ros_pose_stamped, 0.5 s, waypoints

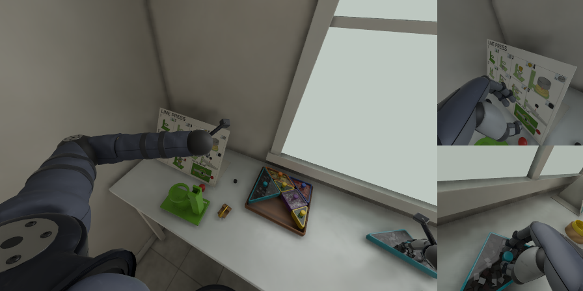R 562 -543 915, 32 9 -94, 42 -91 5, 13, tips 15 31 124, 24 59 125, 6 59 125, -9 40 62, -21 39 55. L 527 266 1119, 30 -11 -95, -49 -87 -5, 34, tips 15 -22 125, 24 -71 126, 6 -71 125, -10 -40 66, -22 -39 60. Base. Camera 126 32 1596, 66 28 -69, 39 -92 0
right_pose: {position: {x: 0.5617, y: -0.5432, z: 0.9151}, orientation: {x: -0.962, y: -0.215, z: -0.169, w: 0.011}}
right_gripper: {position: 0.0126}
right_thumb: {thumb_x: 0.0151, thumb_y: 0.0313, thumb_z: 0.1239}
right_index: {index_x: 0.0237, index_y: 0.0589, index_z: 0.1250}
right_middle: {middle_x: 0.0060, middle_y: 0.0590, middle_z: 0.1250}
right_ring: {ring_x: -0.0094, ring_y: 0.0401, ring_z: 0.0618}
right_little: {little_x: -0.0205, little_y: 0.0390, little_z: 0.0555}
left_pose: {position: {x: 0.5272, y: 0.2657, z: 1.1189}, orientation: {x: 0.953, y: -0.255, z: 0.164, w: 0.015}}
left_gripper: {position: 0.0343}
left_thumb: {thumb_x: 0.0150, thumb_y: -0.0220, thumb_z: 0.1249}
left_index: {index_x: 0.0239, index_y: -0.0713, index_z: 0.1257}
left_middle: {middle_x: 0.0058, middle_y: -0.0714, middle_z: 0.1254}
left_ring: {ring_x: -0.0096, ring_y: -0.0404, ring_z: 0.0660}
left_little: {little_x: -0.0216, little_y: -0.0387, little_z: 0.0598}
base: {forward: 0.0000, left: 0.0000, turn_left: 0.000}

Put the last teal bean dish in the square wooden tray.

right_pose: {position: {x: 0.5619, y: -0.5441, z: 0.9334}, orientation: {x: -0.962, y: -0.214, z: -0.169, w: 0.011}}
right_gripper: {position: 0.0000}
right_thumb: {thumb_x: 0.0161, thumb_y: 0.0465, thumb_z: 0.1198}
right_index: {index_x: 0.0227, index_y: 0.0518, index_z: 0.1230}
right_middle: {middle_x: 0.0059, middle_y: 0.0510, middle_z: 0.1220}
right_ring: {ring_x: -0.0095, ring_y: 0.0410, ring_z: 0.0575}
right_little: {little_x: -0.0206, little_y: 0.0395, little_z: 0.0524}
left_pose: {position: {x: 0.5272, y: 0.2657, z: 1.1189}, orientation: {x: 0.953, y: -0.255, z: 0.163, w: 0.015}}
left_gripper: {position: 0.0345}
left_thumb: {thumb_x: 0.0151, thumb_y: -0.0221, thumb_z: 0.1249}
left_middle: {middle_x: 0.0058, middle_y: -0.0715, middle_z: 0.1253}
left_ring: {ring_x: -0.0097, ring_y: -0.0401, ring_z: 0.0656}
left_little: {little_x: -0.0212, little_y: -0.0388, little_z: 0.0591}
